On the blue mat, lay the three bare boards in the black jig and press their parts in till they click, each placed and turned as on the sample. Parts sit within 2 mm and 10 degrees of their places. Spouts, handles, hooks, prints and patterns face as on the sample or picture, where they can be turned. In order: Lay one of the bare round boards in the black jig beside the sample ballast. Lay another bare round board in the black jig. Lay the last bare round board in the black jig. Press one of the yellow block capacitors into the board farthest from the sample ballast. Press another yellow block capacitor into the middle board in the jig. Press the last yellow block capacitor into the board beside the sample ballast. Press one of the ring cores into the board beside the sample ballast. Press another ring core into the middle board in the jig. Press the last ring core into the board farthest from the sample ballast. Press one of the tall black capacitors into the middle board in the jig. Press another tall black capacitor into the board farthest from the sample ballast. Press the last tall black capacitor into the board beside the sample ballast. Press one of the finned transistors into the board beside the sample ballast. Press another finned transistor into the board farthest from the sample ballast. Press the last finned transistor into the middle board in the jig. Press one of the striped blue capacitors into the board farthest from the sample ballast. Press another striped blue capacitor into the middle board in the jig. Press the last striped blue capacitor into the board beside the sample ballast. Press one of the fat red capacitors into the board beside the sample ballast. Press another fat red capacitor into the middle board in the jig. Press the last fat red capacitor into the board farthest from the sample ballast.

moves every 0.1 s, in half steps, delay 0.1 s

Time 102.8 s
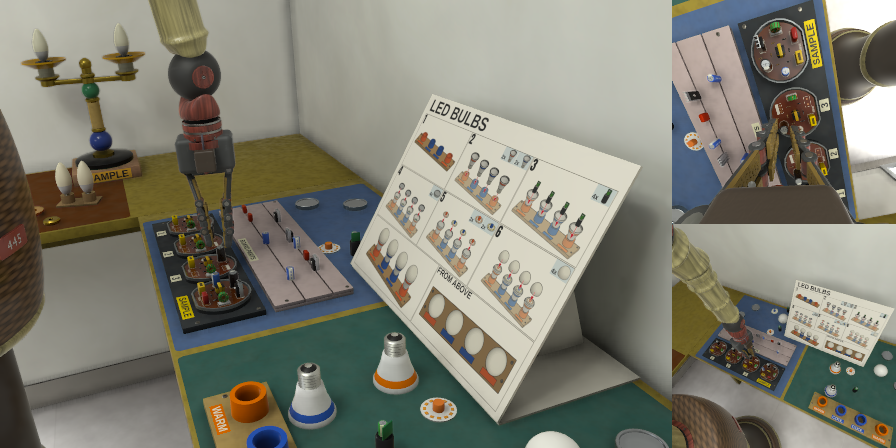C523 R441609504500600500401500486019e417439490

R584498477500488500500
R614498471500484500500
R630496466500480500500
R630496468500480500500
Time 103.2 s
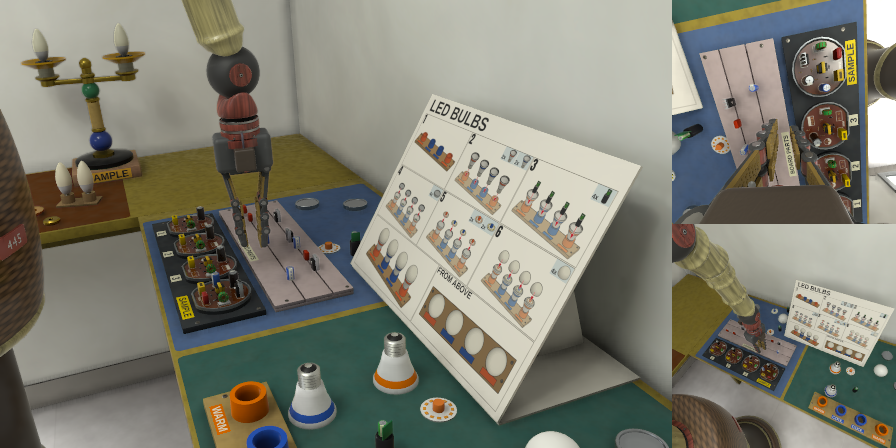C523 R460609500500600500403500477019e423441484

R610494471500484498500
R582496478500488498500
R547500486498492498500
R520508494
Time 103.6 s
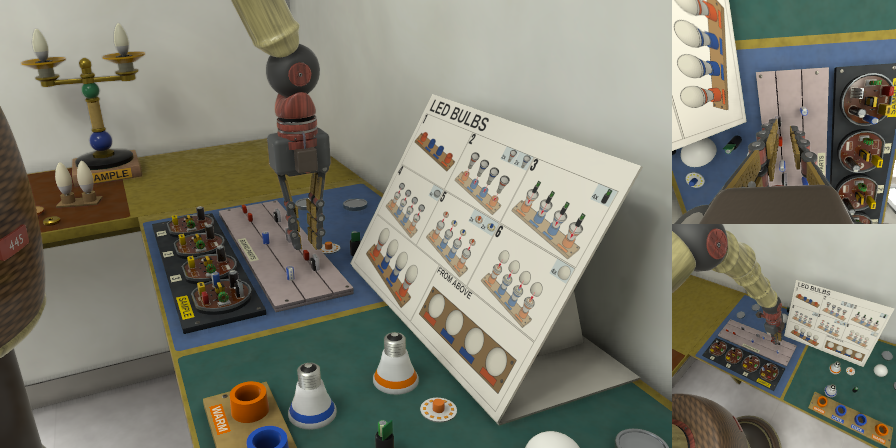C523 R481609495499600501406499467019e432447477

R504514498
R498516498
R498510498
R498502498
